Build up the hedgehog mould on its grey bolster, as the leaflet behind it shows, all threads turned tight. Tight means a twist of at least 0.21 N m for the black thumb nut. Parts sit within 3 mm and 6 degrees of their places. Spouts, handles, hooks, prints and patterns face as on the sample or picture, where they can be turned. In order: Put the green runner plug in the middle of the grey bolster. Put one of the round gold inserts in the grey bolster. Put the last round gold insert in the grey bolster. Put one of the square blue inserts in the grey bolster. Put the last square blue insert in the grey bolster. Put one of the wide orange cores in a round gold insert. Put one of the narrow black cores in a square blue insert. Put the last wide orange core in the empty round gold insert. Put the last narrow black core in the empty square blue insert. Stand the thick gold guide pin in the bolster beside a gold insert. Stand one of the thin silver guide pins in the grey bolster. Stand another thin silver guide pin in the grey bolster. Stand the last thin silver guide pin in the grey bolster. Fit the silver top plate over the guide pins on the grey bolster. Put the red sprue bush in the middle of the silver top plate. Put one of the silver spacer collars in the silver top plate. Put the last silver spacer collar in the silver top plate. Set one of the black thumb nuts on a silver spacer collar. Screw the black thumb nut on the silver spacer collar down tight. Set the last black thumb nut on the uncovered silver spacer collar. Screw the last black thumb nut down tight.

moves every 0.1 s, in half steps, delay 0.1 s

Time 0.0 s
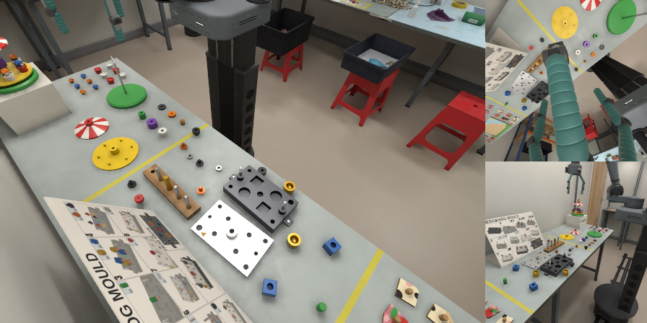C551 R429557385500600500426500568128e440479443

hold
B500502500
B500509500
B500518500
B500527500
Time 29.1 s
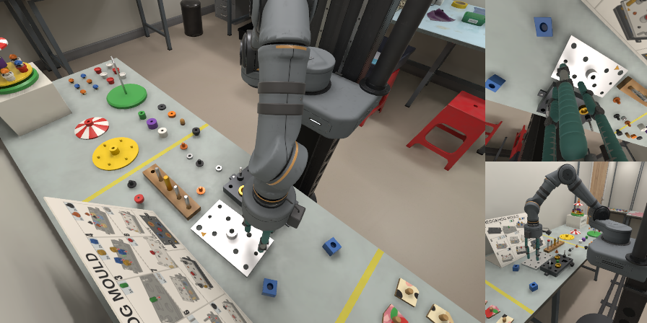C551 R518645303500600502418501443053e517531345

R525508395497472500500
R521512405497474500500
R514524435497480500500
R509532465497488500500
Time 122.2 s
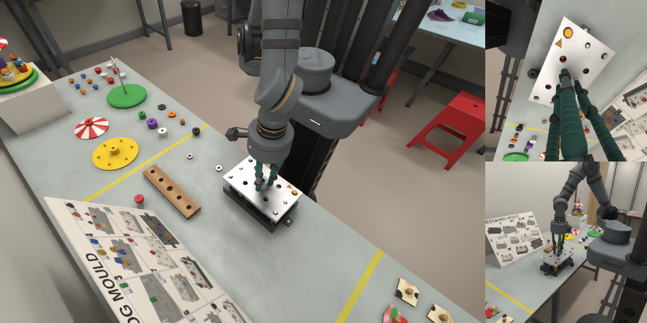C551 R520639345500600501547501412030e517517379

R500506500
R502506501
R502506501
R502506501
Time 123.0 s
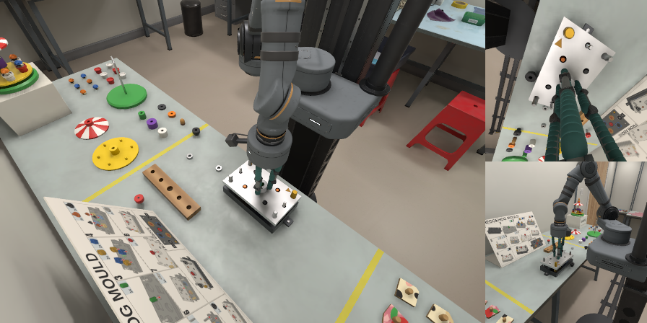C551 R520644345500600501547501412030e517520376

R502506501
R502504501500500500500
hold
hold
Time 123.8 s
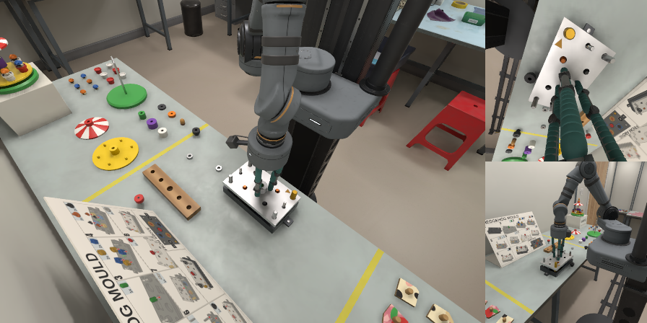C551 R520645345500600501547501412038e517520375

R499500502
hold
hold
hold
R500478500
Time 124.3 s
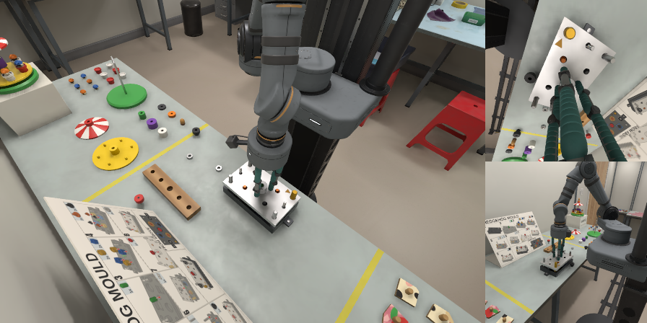C551 R520645345500600501547501412038e517520375

R500456500
R500440500
R493440499
R469462497500506500500
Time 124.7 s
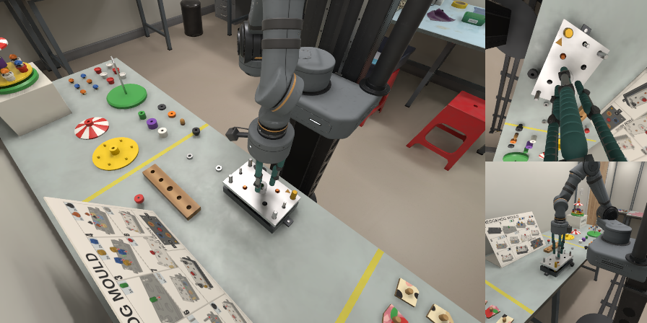C551 R519635345500600500547500412038e516514383

R440488496500510500500
R415506495501514498500
R399514495500516500500
R393518495502518501500
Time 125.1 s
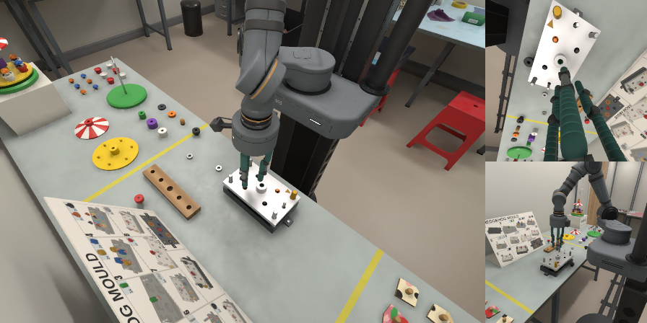C551 R505632344501600501539500408038e508515383

R395516494500518503500
R393516492499518502500
R392518494499518502500
R392518494500518503500e444534494
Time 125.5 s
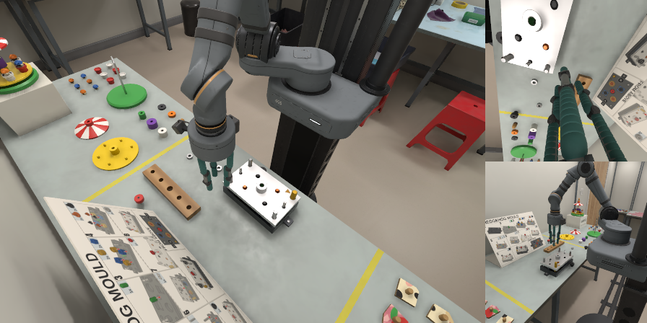C551 R482636343501600501527500404038e495521380

R393516492500518503500
R395516494499518502500
R392518494497518503500
R393518492499516504500
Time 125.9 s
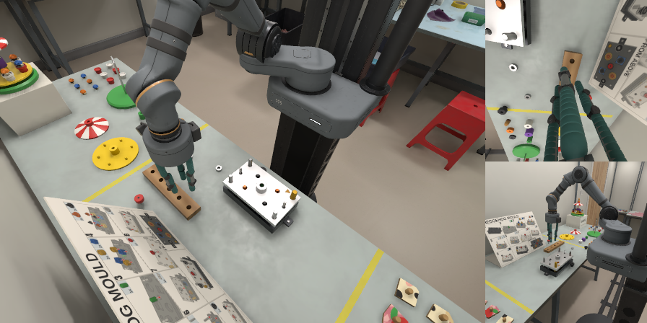C551 R459640342502600501513501401038e482529378

R395516494500516503500
R399518492499518502500
R407524491499516502500
R436532495500512503500
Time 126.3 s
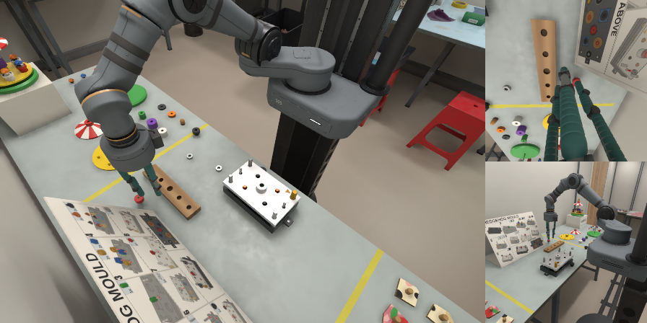C551 R437644340501600501500501400038e469539375

R467534498500508503500
R490522497
hold
R501500498
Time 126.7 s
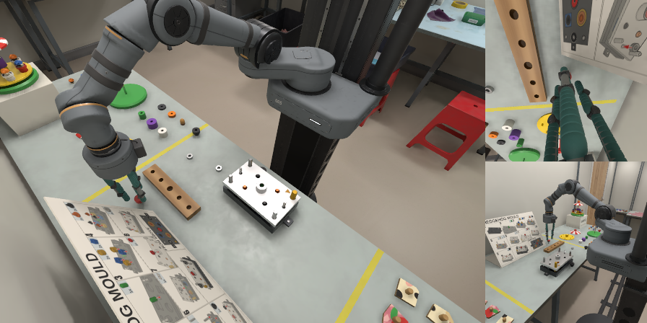C551 R430649340501600501496501400038e466544373

hold
R500502500499500502500
R500516500
R503528500499500502478
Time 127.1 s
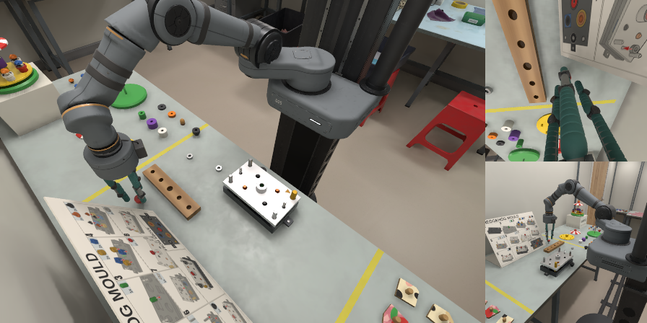C551 R430649340500600500496500400038e466544373

R503524500
R503512500
hold
hold
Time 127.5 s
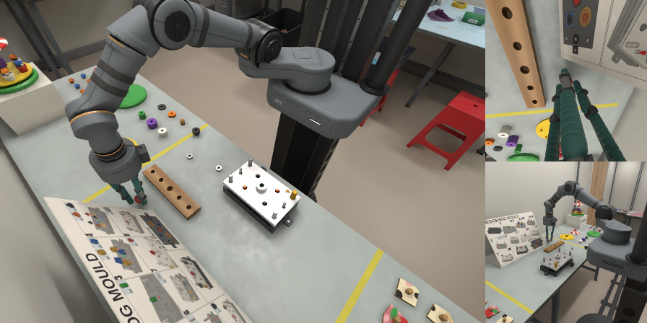C551 R431654340500600500496500400025e466546373

hold
R503480500500502500500
R513460500500506500500
R543452502500510500500
